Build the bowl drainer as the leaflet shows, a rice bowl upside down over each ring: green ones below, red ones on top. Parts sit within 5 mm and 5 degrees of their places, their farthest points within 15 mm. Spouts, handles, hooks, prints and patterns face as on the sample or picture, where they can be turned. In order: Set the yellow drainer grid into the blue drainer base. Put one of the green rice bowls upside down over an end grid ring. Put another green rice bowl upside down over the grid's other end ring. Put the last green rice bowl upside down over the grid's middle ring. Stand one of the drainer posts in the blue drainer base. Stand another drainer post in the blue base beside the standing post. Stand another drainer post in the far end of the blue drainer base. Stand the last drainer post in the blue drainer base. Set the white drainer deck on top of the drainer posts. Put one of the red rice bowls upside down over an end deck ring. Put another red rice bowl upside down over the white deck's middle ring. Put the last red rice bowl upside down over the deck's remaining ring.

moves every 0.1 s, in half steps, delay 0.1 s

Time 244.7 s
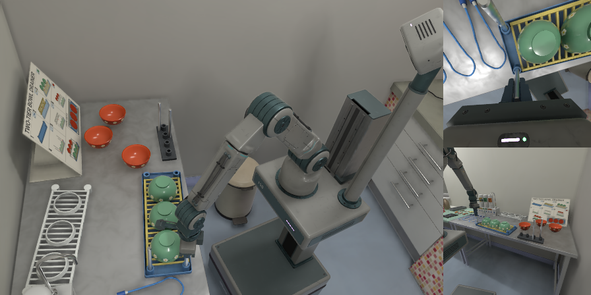C546 R506786400500600500501500600011e552665439

R500530500
R500518500
R500506500
R500504500
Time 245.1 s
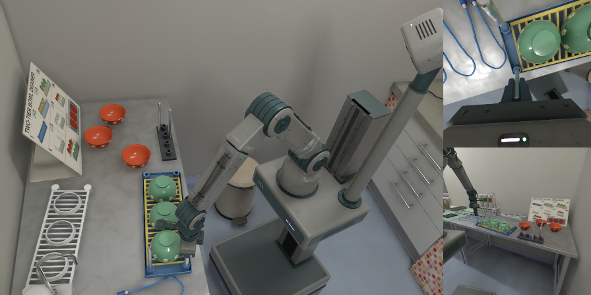C546 R506786400500600500501500600011e552665439

hold
hold
R500504500500500500525
hold
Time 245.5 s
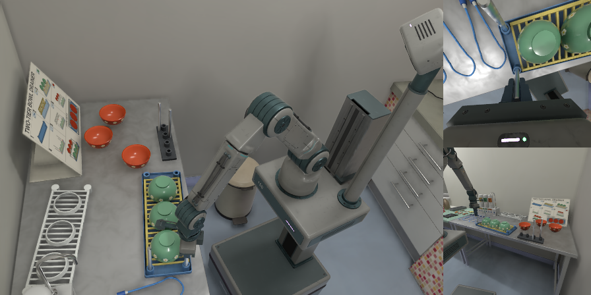C546 R506786400500600500501500600014e553665440

hold
hold
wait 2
R500486500
R500470500
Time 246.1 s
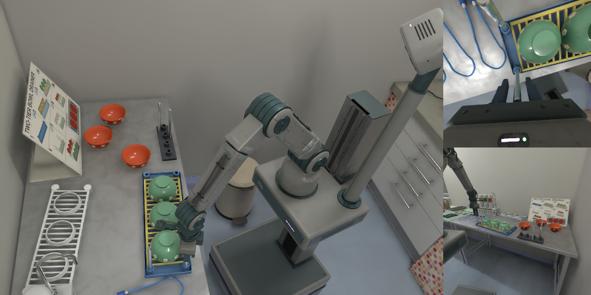C546 R506787400500600500501500600036e553665439

R500444500
R500424502
R497414507
R495416517500502500500
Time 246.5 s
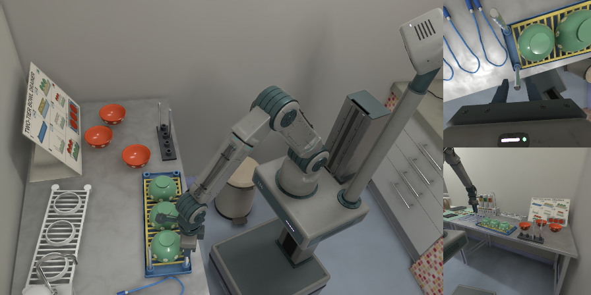C546 R506775400500600500501500600036e557660443

R485430547500504498500
R476442579499504496500
R470456604499506496500
R470464616502506498500
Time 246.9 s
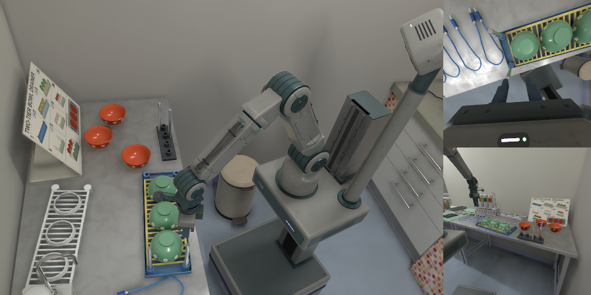C546 R503760410501600500503500600036e563654452

R471472620502508498500
R473478622500510498500
R476486625500512498500
R480490627500512498500
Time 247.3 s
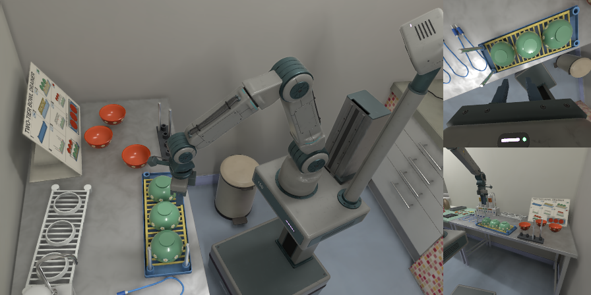C546 R498754432502600499508500600036e566650462

R482496626502514498500
R484502628502516498500
R486506628500516500500e491504542
R488510629500516500500
